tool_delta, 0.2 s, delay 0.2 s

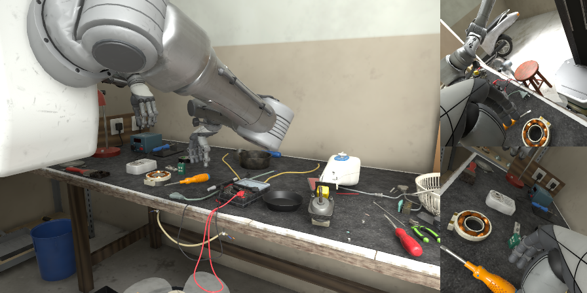R -75 307 1127, -1 100 0, -55 -1 84, 59, tips 13 13 134, 25 89 135, 6 89 135, -12 89 132. L -287 178 1195, 1 100 0, -61 0 80, 42, tips 14 -22 134, 25 -80 135, 6 -80 135, -11 -80 131. Camera 389, 0 22 98, 100 1 0

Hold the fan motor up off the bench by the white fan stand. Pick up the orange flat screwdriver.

R487449430497501533525t498487500i500512500m500512500r500513500 L500500500500500500499t500500500i500500500m500500500r500500500
